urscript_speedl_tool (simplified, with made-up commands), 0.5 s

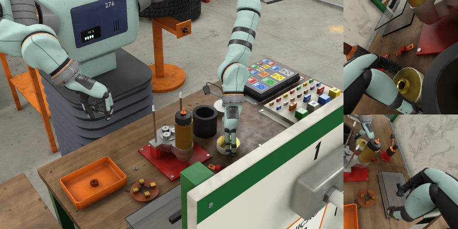R -185 543 728, 0 100 0, 98 0 -20, 14, tips 12 21 105, 13 58 105, 5 37 62. L 142 775 890, 0 100 0, 2 0 100, 80, tips 13 7 104, 17 -86 105, 4 -86 105. Base. Camera 795, -2 60 80, 100 3 0

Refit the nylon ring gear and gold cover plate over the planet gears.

right: speedl(in_tool([0.000, 0.000, 0.000, 0.00, 0.00, 0.00]), a=5)
right: rq_move(209)
right: set_thumb([0.000, 0.000, 0.000])
right: set_index([0.000, 0.000, 0.000])
right: set_middle([0.000, 0.000, 0.000])
left: speedl(in_tool([0.000, 0.000, 0.001, 0.00, 0.00, 0.00]), a=5)
left: rq_move(96)
left: set_thumb([0.001, -0.031, 0.002])
left: set_index([0.000, 0.024, 0.002])
left: set_middle([0.000, 0.016, 0.000])
set_base([0.000, 0.000, 0.000])
